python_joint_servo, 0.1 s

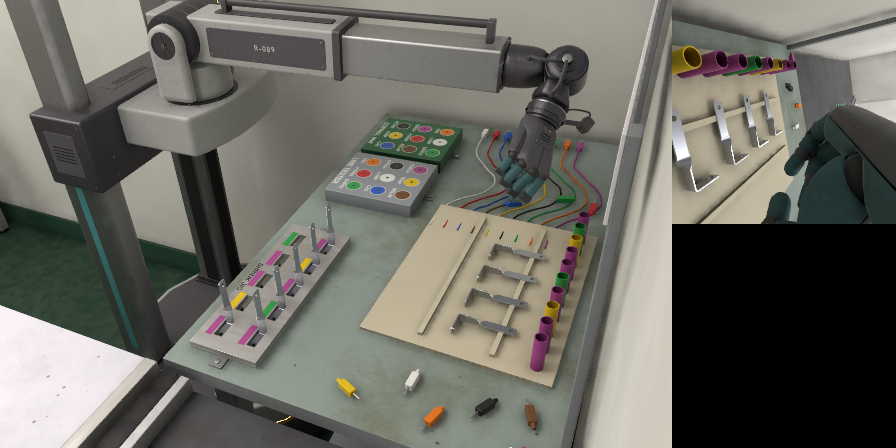R joints -3 88 268 -47 -102 56, 745 -95 923, -52 -21 -83, 37 -93 1, 4, tips 18 31 104, 18 65 105, 6 36 86, -9 31 78, -18 32 70. Torso joints 619. Base. Camera 928 -1008 1517, -40 71 -57, 89 45 -7
arm.servo_j([-0.061, 1.541, 0.268, -0.822, -1.789, 0.971])
arm.gripper.move(0.004)
arm.move_thumb(0.018, 0.031, 0.104)
arm.move_index(0.018, 0.065, 0.105)
arm.move_middle(0.006, 0.036, 0.086)
arm.move_ring(-0.009, 0.031, 0.078)
arm.move_little(-0.018, 0.032, 0.070)
torso.move(0.619)
base.move(0.000, 0.000, 0.000)

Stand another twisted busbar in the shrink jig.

arm.servo_j([-0.061, 1.531, 0.270, -0.826, -1.790, 0.970])
arm.move_index(0.018, 0.064, 0.105)
